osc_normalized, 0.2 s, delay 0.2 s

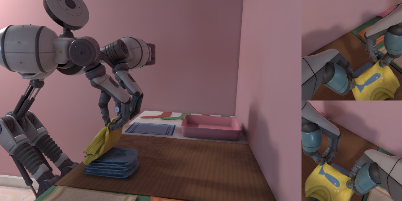R 624 -526 185, -24 15 -96, 95 23 -21, 0, tips 25 50 152, 30 71 154, 5 69 153. L 619 -406 186, -24 -18 -95, -97 11 22, 0, tips 21 -50 151, 31 -70 154, 5 -65 152. Base. Camera 995 -1433 401, -25 96 -14, 97 26 3

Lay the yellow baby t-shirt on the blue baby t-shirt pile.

[0.025, -0.001, -0.018, -0.003, 0.026, -0.002, 1.00, 0.000, 0.000, 0.000, 0.000, 0.000, 0.000, 0.000, 0.000, 0.000, 0.025, 0.000, -0.018, -0.002, 0.023, 0.000, 1.00, 0.000, 0.000, 0.000, 0.000, 0.000, 0.000, 0.000, 0.000, 0.000, 0.000, 0.000, 0.000]
